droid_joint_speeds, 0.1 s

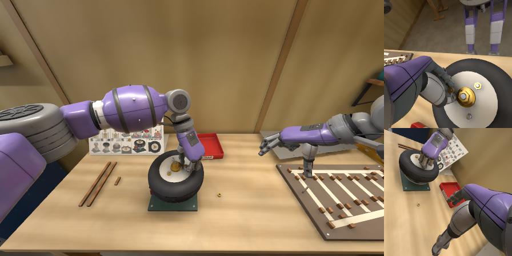R joints 48 64 -2 123 87 -86 -7, 416 -265 1069, 0 0 -100, 70 71 0, 96, tips 15 -12 123, 23 106 124, 6 106 125, -10 40 66. L joints 112 23 -90 86 110 -83 -74, 466 22 998, 19 19 -96, 68 68 26, 13, tips 17 -32 124, 25 -61 126, 6 -60 126, -10 -42 57. Torso joints 456. Base. Head 0 34. Camera 164 0 1360, 83 0 -56, 0 -100 0

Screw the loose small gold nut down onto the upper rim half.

[0.01, 0.00, 0.00, 0.00, 0.00, 0.00, 0.00, 0.00, 0.000, 0.000, 0.000, 0.000, 0.000, 0.000, 0.000, 0.000, 0.000, 0.000, 0.000, 0.000, 0.13, 0.35, -0.15, 0.55, -0.45, 0.77, 2.22, 0.86, 0.000, 0.000, 0.000, 0.000, 0.000, 0.000, 0.000, 0.000, 0.000, 0.000, 0.000, 0.000, -0.002, 0.000, 0.000, 0.00, 0.00, 0.00]
